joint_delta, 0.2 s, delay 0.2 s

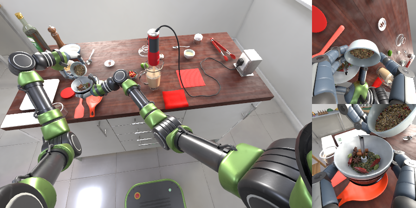R joints -29 38 60 71 -75 27, 657 294 106, 48 80 -35, 86 -51 0, 99, tips 0 -58 145, 12 58 146, -12 58 147. L joints 21 35 93 60 -84 124, 722 305 183, 44 -28 -85, 53 -69 50, 65, tips 0 39 145, 12 -42 146, -12 -44 147. Torso joints 633. Base. Head -9 56. Camera 106 -8 696, 55 -8 -83, -15 -99 0

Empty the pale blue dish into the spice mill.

R500500501500500500485t500529499i500475501m500476500 L521392591603609322486t500474493i500523496m500524496 B500500500
